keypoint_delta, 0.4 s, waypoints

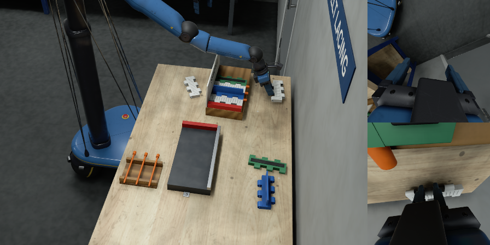R 411 1271 1582, 43 90 -4, 9 0 100, 24. L 107 1179 2236, 8 100 0, 73 -6 69, 94. Base. Camera 2150, 0 68 73, 100 1 0

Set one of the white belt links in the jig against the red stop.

R465437519508500528494500508 L499500500501500500501500500 B500500500
